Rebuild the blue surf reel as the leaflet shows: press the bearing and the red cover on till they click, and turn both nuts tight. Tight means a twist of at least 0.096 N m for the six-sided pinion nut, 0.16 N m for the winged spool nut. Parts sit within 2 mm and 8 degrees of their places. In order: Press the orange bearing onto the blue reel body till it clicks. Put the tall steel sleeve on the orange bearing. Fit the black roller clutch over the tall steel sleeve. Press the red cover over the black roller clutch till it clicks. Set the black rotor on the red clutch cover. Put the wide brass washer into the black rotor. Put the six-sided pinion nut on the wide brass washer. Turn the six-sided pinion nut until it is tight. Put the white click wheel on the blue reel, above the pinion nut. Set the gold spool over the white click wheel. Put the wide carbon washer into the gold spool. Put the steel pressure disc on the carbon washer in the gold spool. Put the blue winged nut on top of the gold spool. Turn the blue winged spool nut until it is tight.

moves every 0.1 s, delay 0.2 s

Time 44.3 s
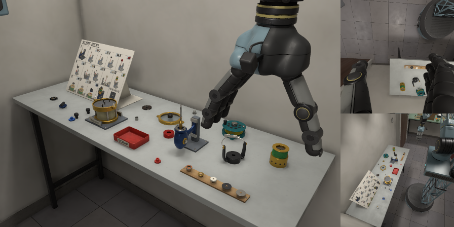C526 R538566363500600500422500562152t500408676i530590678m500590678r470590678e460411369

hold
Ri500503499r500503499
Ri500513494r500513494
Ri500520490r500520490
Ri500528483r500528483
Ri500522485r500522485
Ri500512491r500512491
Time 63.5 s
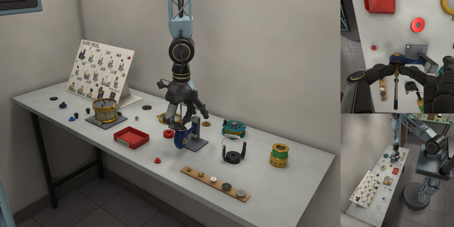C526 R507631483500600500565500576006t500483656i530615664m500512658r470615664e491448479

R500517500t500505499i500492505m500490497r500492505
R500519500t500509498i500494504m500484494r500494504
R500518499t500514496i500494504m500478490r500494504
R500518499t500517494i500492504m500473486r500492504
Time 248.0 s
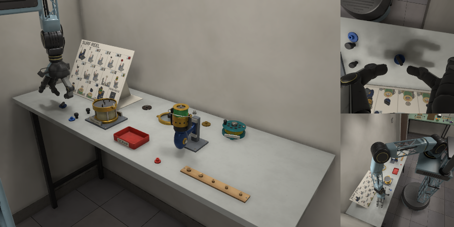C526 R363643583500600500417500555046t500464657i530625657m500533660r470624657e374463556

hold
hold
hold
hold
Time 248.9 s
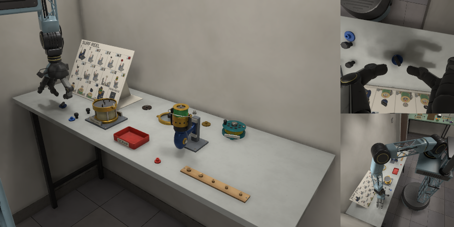C526 R363643584500600500417500555046t500464657i530625657m500533660r470624657e375464556

R500524500
R500518499
R500510499
R500504500
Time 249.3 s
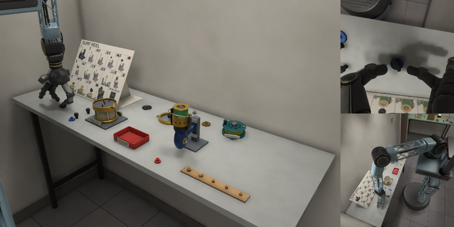C526 R363653584500600499417501555046t500464657i530625657m500533660r470624657e374473557

hold
hold
Rm500499500
Rt500503500m500495500
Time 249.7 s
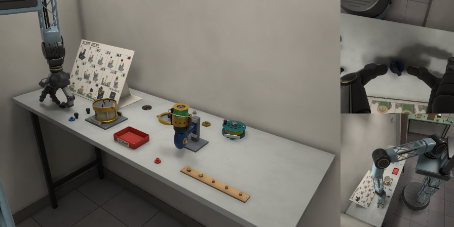C526 R363655584500600500417500555045t500464657i530625657m500533660r470624657e374474557

hold
Rt500503500m500495500
Rt500505500m500495500
Rt500505500m500495500
Rm500495500
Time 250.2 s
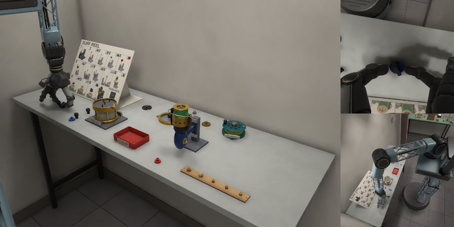C526 R363655584500600500417500555034t500469657i530625657m500527660r470624657e374474557

Rt500504500m500495500
Rt500498500m500500501
Rt500500499i500498502m500497498r500498502
Rt500501499i500493506m500495498r500494505
Rt500504499m500494498r500493506
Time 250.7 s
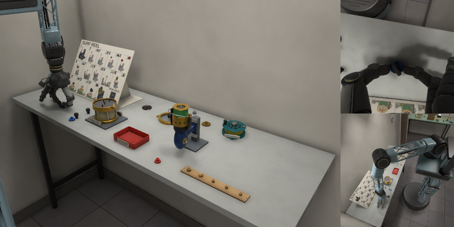C526 R363655584500600500417500555030t500470658i530625657m500524660r470624657e374474557

Ri500493506r500492506
Ri500492506r500492506
Ri500492506r500492506
Rr500492505
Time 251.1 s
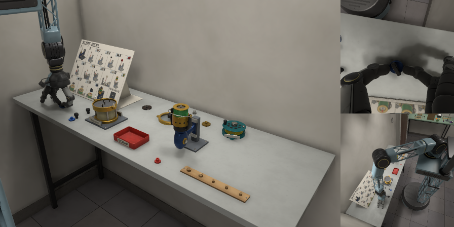C526 R363655584500600500417500555030t500470658i530618663m500523660r470616664e374474557

R501496499i500495503r500492505
R503489498r500492505
R508480495i500496502r500493504
R515472490i500495503
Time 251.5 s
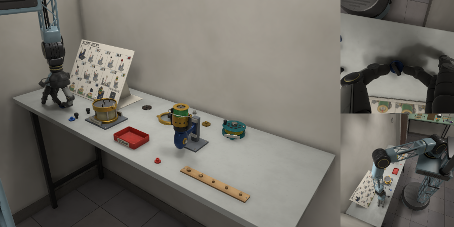C526 R363653583500600500417500555030t500471658i530608670m500523660r470606671e374472557

R525466483
R535463475i500495502r500498501
R541462470
R545462468i500497501
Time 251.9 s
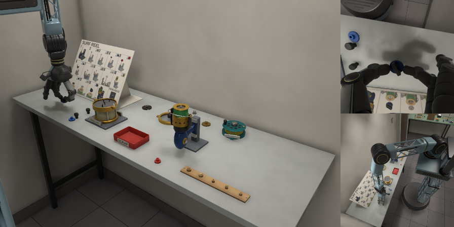C526 R370642579500600500417500555030t500471658i530604672m500523660r470601673e379458555

R546463468
R547465467
R548470465
R551478463
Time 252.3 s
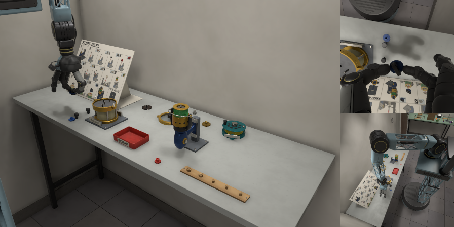C526 R388627566500600501417500555030t500471658i530600673m500523660r470600674e391441551

R553484462
R554487462
R554489462
R554489462
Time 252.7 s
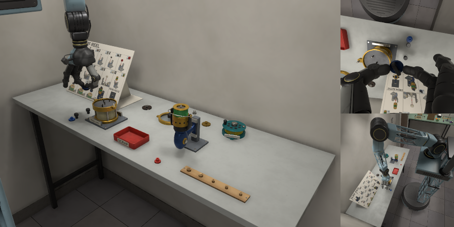C526 R409618551500600500417500555030t500471658i530600673m500523660r470600674e406433545

R554489462
R554489461
R554489461
R554489461
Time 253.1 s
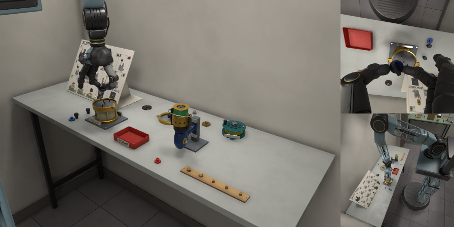C526 R434613534500600500416500555030t500471658i530600673m500523660r470600674e424429537

R554489462
R554489462e553489459
R552489464e546490460
R547490467e536492464
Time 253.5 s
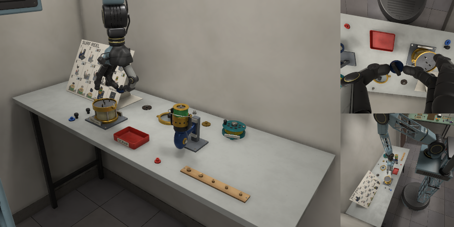C526 R456609518500600500417500555030t500471658i530600673m500523660r470600674e445425523

R543491470e529493469
R541492471500501500500e518495479
R541491471e506499494
R540492471e502502499
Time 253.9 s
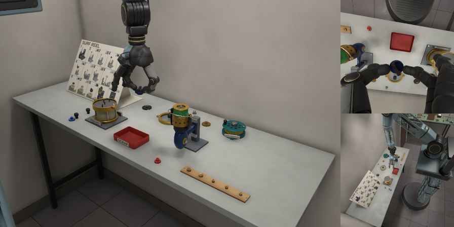C526 R473605507500600500417500555030t500471658i530600673m500523660r470600674e458422510

R544491470
R547492467
R545494468
R536497474
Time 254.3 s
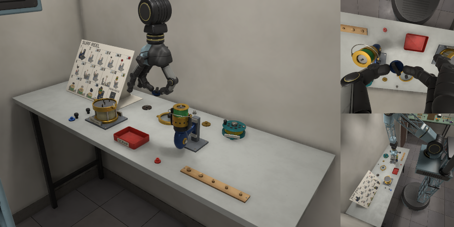C526 R493601493500600500417500556030t500471658i530600673m500523660r470600674e460423509

R526499482
R518500487
R512500492
R507500495
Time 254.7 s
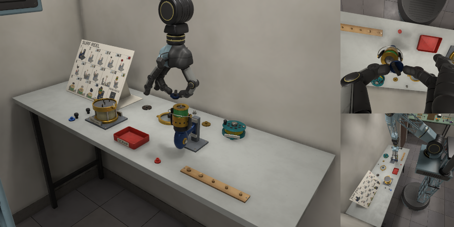C526 R504601484500600500417500556030t500471658i530600673m500523660r470600674e465426506

hold
hold
hold
hold
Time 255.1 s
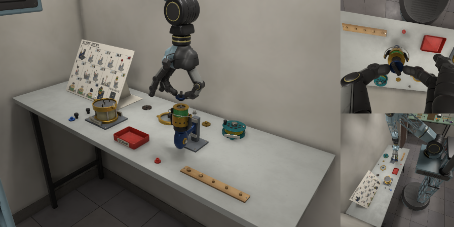C526 R506601483500600500417500556030t500471658i530600673m500523660r470600674e465426506

hold
R500506500
R500512499500499501500
R500515499
R500513500
R500509500e509505493
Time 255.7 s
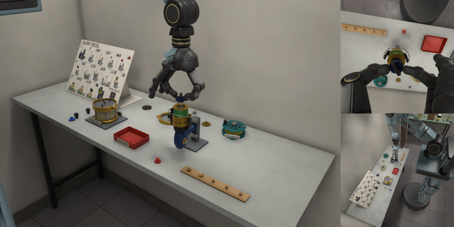C526 R506605483499600500416500555030t500471658i530600673m500523660r470600674e467430506

R499506500e507502493
R500503500e504501496
Re501501499
hold
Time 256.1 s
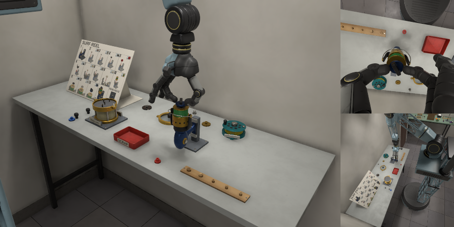C526 R506607483499600500416500555030t500470658i530600673m500523660r470600674e470431504

hold
hold
Rt500502499m500497499
Rt500499500m500499500
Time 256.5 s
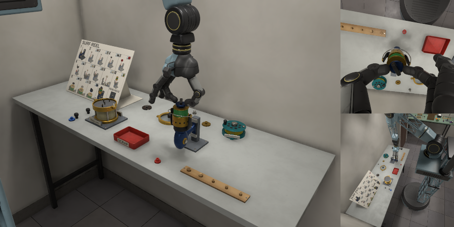C526 R506607483499600500416500555030t500470658i530600673m500523660r470600674e470431504

Rm500501500
Rt500499500
Rt500498500m500502500
Rt500497500i500508496m500505500r500508495
Rt500495500i500516490m500507500r500515491
Rt500497500i500518488m500506500r500516490
Rt500499500i500514490r500514491
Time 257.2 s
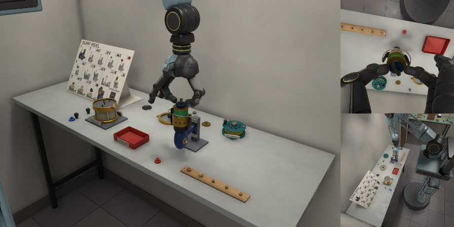C526 R506607483499600500416500555039t500467658i530611667m500529660r470610668e470431504

Ri500510493r500511492
Ri500506495r500507494
Rr500504496
Rr500503497
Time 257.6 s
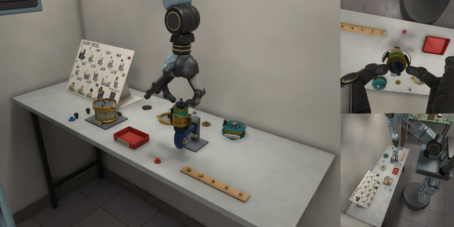C526 R506607483499600500416500555042t500466658i530623659m500531660r470622659e470431504

Ri500501499
hold
R499499500t500499500m500501500r500505496
R498493502t500496502m500505502
R497485503500500499500t500492507m500508507r500503497
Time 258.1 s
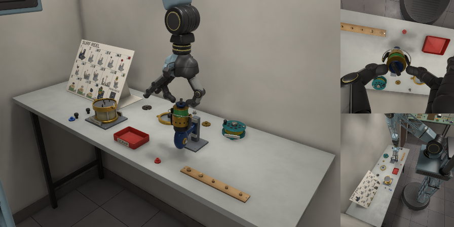C526 R506607483499600500416500555042t500466658i530624657m500532660r470624658e470431504

R496481504t500491511m500510512r500500499
R495481504t500490514m500510514
R496486505t500490511m500510510
R496490505t500492507m500507506r500501500
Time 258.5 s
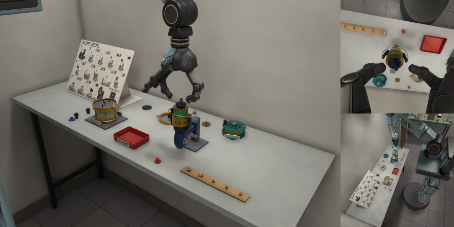C526 R505601484500600500417500555063t500456669i530624657m500543673r470624657e465425505

R496496504m500504502r500500501
R496499504r500500501
R496501505
R496501505t500499500
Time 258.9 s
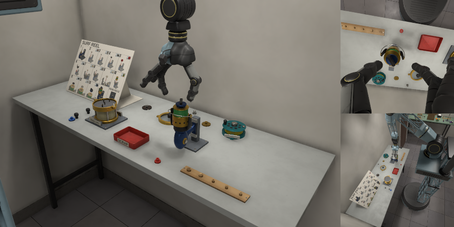C526 R503598486500600500417500555079t500448676i530624657m500550678r470625657e463423507

R495502504r500501499
R496504504
R497505503
R499506502
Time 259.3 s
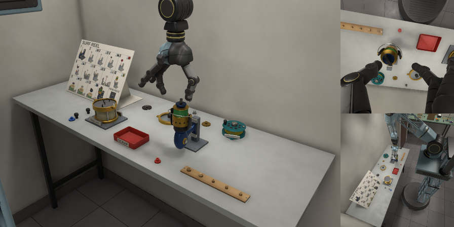C526 R501599488500600500417500555080t500447676i530624657m500550678r470623658e462423508

R500506500
R500505499
R498503496
R496501492
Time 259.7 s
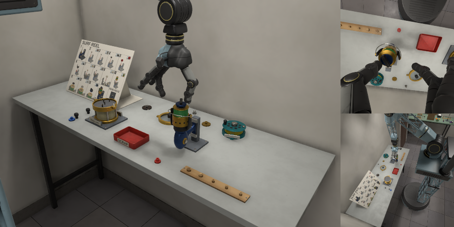C526 R501602488500600500416500555080t500447676i530624657m500550678r470623658e463425508

R492499490
R490499490
R485500494
R481500498t500501499
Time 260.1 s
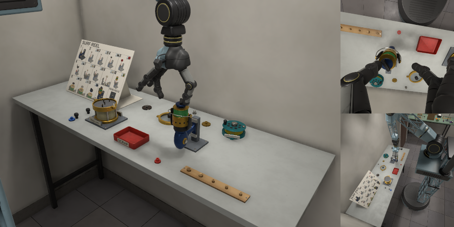C526 R498602484500600500416501555081t500446676i530624657m500550678r470623658e465424504

R481500505
R484500511t500503499
R490500518t500504500
R496500520t500505500
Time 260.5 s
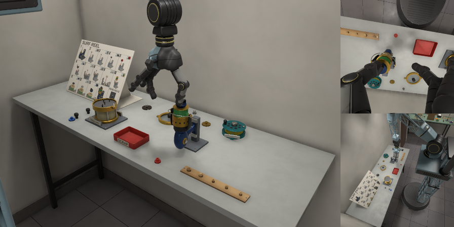C526 R491602487501600500417501555082t500445675i530624657m500550678r470623658e466421502

R505501519
R512501516t500504500
R519500511
R521500504
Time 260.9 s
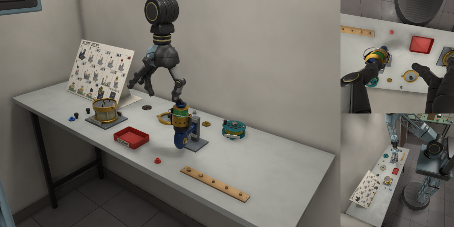C526 R493602493500600500417500556076t500451675i530624657m500550678r470623658e461423509

R520500495t500498501
R517500488t500496501
R512500482t500494501
R504500479t500492500
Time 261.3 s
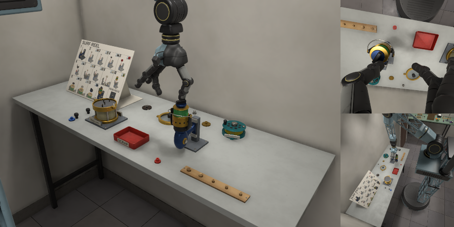C526 R500602493500600500416500555073t500453676i530624657m500550678r470623658e461426511

R495500480500501500500t500492500
R488500482t500494500
R484500489t500497500e511491479
R481500496e508491482
